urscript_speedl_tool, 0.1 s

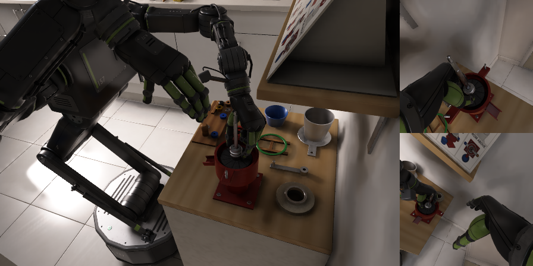R -76 293 403, 0 100 0, 93 0 -37, 96, tips 15 -12 123, 21 106 124, 4 106 125, -13 107 122, -28 104 102. L 44 520 495, -29 94 -20, -61 -1 79, 24, tips 15 -20 124, 15 -74 126, 6 -44 74, -10 -40 66, -21 -39 59. Base. Camera 686, -7 68 73, 99 10 0

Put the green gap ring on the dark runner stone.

speedl(in_tool([0.000, 0.000, 0.000, 0.00, 0.00, 0.00]), a=5) # right
rq_move(0) # right
set_thumb([0.000, 0.000, 0.000]) # right
set_index([0.000, 0.000, 0.000]) # right
set_middle([0.000, 0.000, 0.000]) # right
set_ring([0.000, 0.000, 0.000]) # right
set_little([0.000, 0.000, 0.000]) # right
speedl(in_tool([0.017, -0.001, -0.041, 0.00, 0.00, 0.00]), a=5) # left
rq_move(193) # left
set_thumb([0.000, 0.000, 0.000]) # left
set_index([0.000, 0.000, 0.000]) # left
set_middle([0.000, 0.000, 0.000]) # left
set_ring([0.000, 0.000, 0.000]) # left
set_little([0.000, 0.000, 0.000]) # left
set_base([0.000, 0.000, 0.00])
